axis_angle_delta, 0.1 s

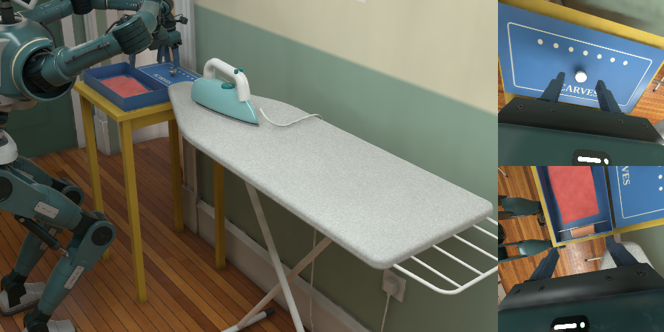R 401 -145 162, 1 34 -94, 100 0 1, 88. L 604 54 72, 10 0 -100, 1 -100 0, 59. Base. Camera -471 -1943 809, 52 72 -46, 81 -58 0

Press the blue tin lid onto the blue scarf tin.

right position: 0.0 0.0 0.0
left position: -0.1 0.0 -1.2; rotation: 0.97 -0.24 -0.09 0.1; gripper: 5.5
base: 0.0 0.0 0.0
